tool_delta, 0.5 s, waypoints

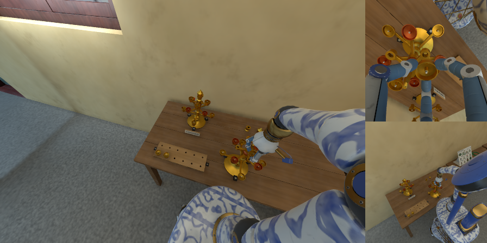R 324 549 258, 0 100 0, -100 0 5, 32, tips 0 -24 146, 21 12 146, -21 12 146. Base. Camera 829, 0 77 63, 100 0 0

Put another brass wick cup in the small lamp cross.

R501495510501500500485t500510497i488493495m513493494 B500500500
